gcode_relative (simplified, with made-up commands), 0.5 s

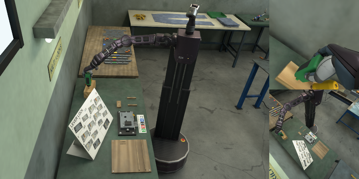R 204 -766 182, 0 0 -100, 14 -99 0, 36, tips 14 14 104, 17 63 105, 3 63 105, -11 62 102, -23 59 92. Base. Camera 1797 -161 1270, -81 -10 -58, -17 98 7

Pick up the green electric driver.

G91 G1 X0.2 Y-0.4 Z44.8 A0.0 B0.0 C0.0 S21.0
